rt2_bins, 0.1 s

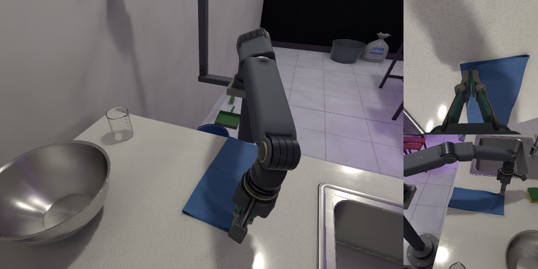R 685 113 944, 0 -17 -99, -10 -98 17, 2. Camera 964 140 1413, -72 -30 -63, -38 93 -1

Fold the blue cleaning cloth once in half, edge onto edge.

0 129 128 127 128 128 128 220
